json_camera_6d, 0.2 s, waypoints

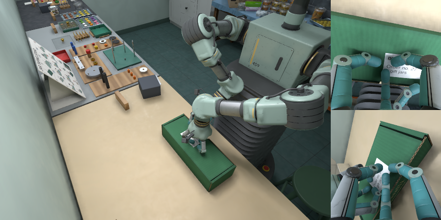R 123 62 908, -67 69 26, 61 32 72, 13, tips 0 -16 146, 13 7 146, -12 7 145. L 138 151 865, 1 70 72, -96 -20 21, 21, tips 0 19 129, 16 -9 129, -16 -10 130. Base. Camera 805, -2 -70 -72
{"right": {"position": [0.123, 0.062, 0.908], "rotation": [-0.417, -0.644, 0.641, 0.610, 0.325, 0.723], "gripper": 0.013, "thumb": [0.000, -0.016, 0.146], "index": [0.013, 0.007, 0.146], "middle": [-0.012, 0.007, 0.145]}, "left": {"position": [0.138, 0.151, 0.865], "rotation": [-0.290, 0.688, -0.666, -0.957, -0.204, 0.206], "gripper": 0.021, "thumb": [0.000, 0.019, 0.129], "index": [0.016, -0.009, 0.129], "middle": [-0.016, -0.010, 0.130]}, "base": [0.000, 0.000, 0.000]}

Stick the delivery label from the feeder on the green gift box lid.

{"right": {"position": [0.122, 0.061, 0.909], "rotation": [-0.415, -0.646, 0.641, 0.610, 0.325, 0.723], "gripper": 0.018, "thumb": [0.000, -0.017, 0.146], "index": [0.015, 0.008, 0.147], "middle": [-0.015, 0.009, 0.146]}, "left": {"position": [0.139, 0.157, 0.870], "rotation": [-0.288, 0.690, -0.664, -0.957, -0.197, 0.211], "gripper": 0.029, "thumb": [0.000, 0.021, 0.132], "index": [0.020, -0.012, 0.132], "middle": [-0.019, -0.011, 0.132]}, "base": [0.000, 0.000, 0.000]}
